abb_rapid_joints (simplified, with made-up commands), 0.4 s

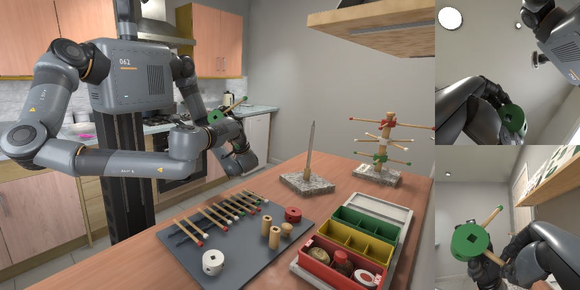R joints 31 38 -51 92 -43 43 128, 449 87 295, -41 75 -52, 52 66 54, 2, tips 16 38 123, 24 57 125, 6 57 124, -14 43 56. L joints 3 22 -30 83 -7 101 50, 390 105 333, -3 -88 47, 24 -46 -85, 46, tips 18 -15 124, 26 -78 125, 6 -77 125, -14 -43 56. Torso joints 831. Base. Camera 873 -457 474, -62 72 -30, 76 65 0
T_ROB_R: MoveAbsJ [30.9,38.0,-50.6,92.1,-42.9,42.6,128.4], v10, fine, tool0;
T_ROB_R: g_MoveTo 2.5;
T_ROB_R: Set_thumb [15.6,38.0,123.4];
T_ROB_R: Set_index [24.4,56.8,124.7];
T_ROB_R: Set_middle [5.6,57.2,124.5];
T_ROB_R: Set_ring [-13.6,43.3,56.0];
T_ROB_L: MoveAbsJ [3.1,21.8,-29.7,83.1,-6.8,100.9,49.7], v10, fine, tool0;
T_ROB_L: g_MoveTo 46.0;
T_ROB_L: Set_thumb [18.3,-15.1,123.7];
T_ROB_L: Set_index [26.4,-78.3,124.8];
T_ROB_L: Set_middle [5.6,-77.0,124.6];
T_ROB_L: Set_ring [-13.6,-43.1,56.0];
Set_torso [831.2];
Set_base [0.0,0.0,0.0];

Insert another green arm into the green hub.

T_ROB_R: MoveAbsJ [32.5,33.6,-48.9,87.3,-41.7,50.5,117.1], v50, fine, tool0;
T_ROB_R: g_MoveTo 0.0;
T_ROB_R: Set_thumb [24.6,76.9,101.5];
T_ROB_R: Set_index [22.4,35.0,113.9];
T_ROB_R: Set_middle [5.6,39.0,114.5];
T_ROB_R: Set_ring [-13.5,42.8,56.4];
T_ROB_L: MoveAbsJ [3.2,21.8,-29.7,82.7,-6.8,100.7,49.6], v10, fine, tool0;
T_ROB_L: g_MoveTo 31.1;
T_ROB_L: Set_thumb [20.3,-55.1,110.7];
T_ROB_L: Set_index [25.3,-54.7,119.5];
T_ROB_L: Set_middle [4.6,-54.0,116.6];
T_ROB_L: Set_ring [-13.5,-43.2,55.9];
